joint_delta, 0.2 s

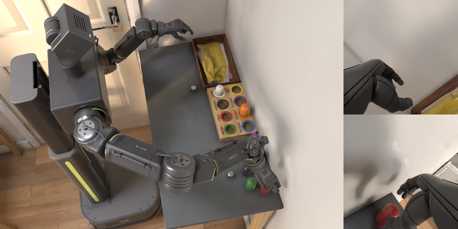R joints 100 45 -127 75 59 -65 116, 633 -419 86, 17 -1 -99, 36 -93 7, 47, tips 13 10 105, 20 69 105, 6 69 105, -8 34 56, -18 32 50. L joints 3 23 8 137 19 -65 10, 507 266 197, 62 -2 -79, -79 3 -62, 17, tips 12 -19 105, 13 -61 106, 5 -36 62, -8 -34 55, -18 -33 50. Torso joints 693. Base. Camera 257 -789 1311, 7 52 -85, 97 -23 -6

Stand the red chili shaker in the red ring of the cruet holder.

R483494501482498511503499t500500500i501500500m500499500l500500500 L500500500500500500500501t500500500i500499501m500500499r500500499l500500499 B500500500
